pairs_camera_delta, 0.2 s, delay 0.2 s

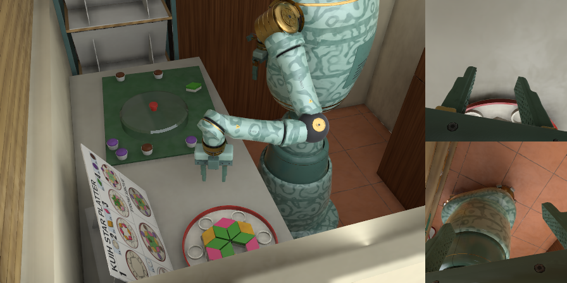R 220 -318 1897, -1 74 67, 56 -55 62, 110. L 4 110 1308, 0 75 66, 100 3 -4, 50. Base. Camera 1034, 0 -74 -67

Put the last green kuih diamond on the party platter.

R: position x=+0 y=+0 z=+0 | L: position x=-15 y=-74 z=+72 rotation rx=+0.6 ry=+6.0 rz=+5.7 | base forward=+0 left=+0 turn_left=+0.0
